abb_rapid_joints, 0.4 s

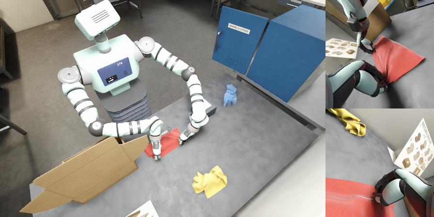R joints 70 15 -76 72 70 -113 147, 534 -18 12, 1 -1 -100, 80 -60 1, 10, tips 14 30 103, 17 52 104, 4 53 104. L joints 61 41 -61 62 126 -70 -49, 548 154 12, 0 0 -100, -8 100 0, 10, tips 14 -30 103, 18 -52 104, 4 -54 105. Torso joints 295. Base. Camera 884 -138 925, -54 28 -79, 54 84 -7
T_ROB_R: MoveAbsJ [70.4,14.9,-76.2,72.1,69.5,-112.6,147.4], vmax, fine, tool0;
T_ROB_R: g_MoveTo 10.1;
T_ROB_R: Set_thumb [13.6,29.7,102.7];
T_ROB_R: Set_index [17.4,51.6,104.3];
T_ROB_R: Set_middle [3.6,53.2,104.3];
T_ROB_L: MoveAbsJ [60.6,41.1,-61.4,62.3,126.1,-69.8,-48.8], vmax, fine, tool0;
T_ROB_L: g_MoveTo 9.9;
T_ROB_L: Set_thumb [13.6,-30.3,103.1];
T_ROB_L: Set_index [17.6,-51.9,104.5];
T_ROB_L: Set_middle [3.7,-53.8,104.5];
Set_torso [295.1];
Set_base [0.0,0.0,0.0];

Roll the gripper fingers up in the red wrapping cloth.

T_ROB_R: MoveAbsJ [70.3,14.7,-76.2,72.4,69.7,-113.1,147.9], vmax, fine, tool0;
T_ROB_R: g_MoveTo 3.5;
T_ROB_R: Set_thumb [13.0,32.1,104.2];
T_ROB_R: Set_index [17.4,46.9,105.1];
T_ROB_R: Set_middle [3.6,46.3,105.0];
T_ROB_L: MoveAbsJ [60.6,41.1,-61.4,62.2,126.1,-69.9,-48.9], vmax, fine, tool0;
T_ROB_L: g_MoveTo 5.7;
T_ROB_L: Set_thumb [13.6,-32.5,102.1];
T_ROB_L: Set_index [17.6,-49.4,103.8];
T_ROB_L: Set_middle [3.7,-51.9,103.7];
Set_base [0.0,-0.2,0.0];
